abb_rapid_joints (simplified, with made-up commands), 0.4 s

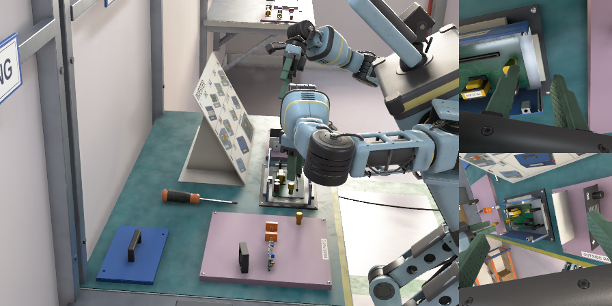R joints 64 70 -9 114 -65 80 42, 461 -304 178, 24 72 -65, 0 -67 -74, 110. L joints 125 35 -86 120 -85 93 -118, 421 115 85, 1 0 -100, 40 92 0, 36. Torso joints 351. Base. Camera 482 1750 877, 6 -91 -41, -100 -8 3
T_ROB_R: MoveAbsJ [64.3,69.6,-9.3,114.0,-65.3,80.4,41.8], v10, fine, tool0;
T_ROB_R: g_MoveTo 110.0;
T_ROB_L: MoveAbsJ [125.2,34.9,-86.4,119.9,-84.7,93.3,-118.5], v10, fine, tool0;
T_ROB_L: g_MoveTo 36.3;
Set_torso [350.5];
Set_base [0.0,0.0,0.0];

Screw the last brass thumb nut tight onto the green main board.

T_ROB_R: MoveAbsJ [64.5,69.6,-9.3,114.0,-65.3,80.4,41.8], v10, fine, tool0;
T_ROB_L: MoveAbsJ [125.9,41.5,-86.7,123.3,-84.1,93.6,-81.2], v100, fine, tool0;
Set_torso [349.6];
Set_base [-0.1,-0.1,0.0];
